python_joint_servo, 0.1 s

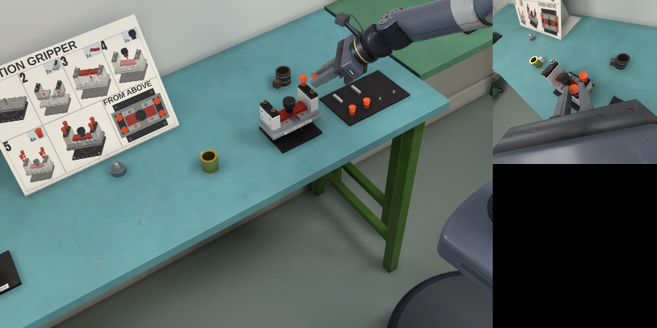R joints -3 25 101 69 29 88, 574 126 153, 58 48 -65, 63 -77 -1, 16. Torso joints 471. Base. Camera -203 880 1030, 57 -38 -73, -63 -77 -9
arm.servo_j([-0.046, 0.438, 1.755, 1.206, 0.512, 1.535])
arm.gripper.move(0.016)
torso.move(0.471)
base.move(0.000, 0.000, 0.000)

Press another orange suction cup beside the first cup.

arm.servo_j([-0.060, 0.450, 1.742, 1.216, 0.516, 1.523])
arm.gripper.move(0.000)
